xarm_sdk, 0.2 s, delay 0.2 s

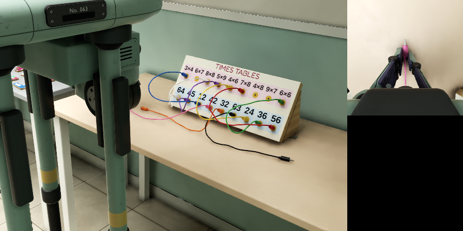R 632 387 21, 3 19 -98, 98 -21 -1, 13. Base. Camera -420 -721 636, 71 57 -40, 63 -77 3
arm.set_servo_cartesian([632.0, 387.3, 21.3, -179.6, -11.0, 77.7])
arm.set_gripper_position(91)
base.move(0.0, 0.0, 0.0)

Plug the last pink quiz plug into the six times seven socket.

arm.set_servo_cartesian([636.6, 380.7, 52.3, -179.9, -9.7, 74.1])
arm.set_gripper_position(3)
base.move(0.2, 0.0, 0.0)
